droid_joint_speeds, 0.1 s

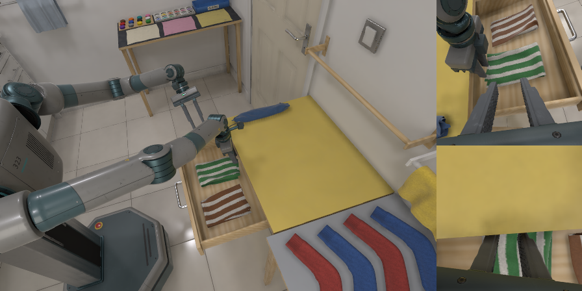R joints 79 -13 -115 34 89 -62 65, 775 80 698, 23 -5 -97, -22 -98 -1, 30. L joints 43 43 -34 94 88 -79 -64, 654 219 842, 15 -66 -73, -98 1 -21, 39. Torso joints 646. Base. Camera 582 -583 1641, 12 63 -77, 95 -29 -9

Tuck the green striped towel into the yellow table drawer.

[-0.09, -0.07, 0.02, -0.22, 0.01, 0.03, -0.14, 0.77, 0.00, 0.00, -0.01, 0.00, -0.01, 0.00, 0.01, 0.69, 0.000, 0.000, 0.000, 0.00]
